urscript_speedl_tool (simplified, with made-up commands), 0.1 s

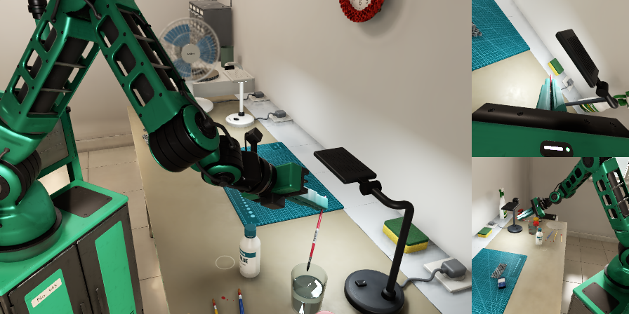R 175 477 682, 73 57 36, 67 -52 -53, 4. Camera 650, 0 47 88, 100 0 0

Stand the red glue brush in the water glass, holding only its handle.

speedl(in_tool([-0.009, 0.003, 0.003, 0.00, 0.00, 0.00]), a=5)
rq_move(243)
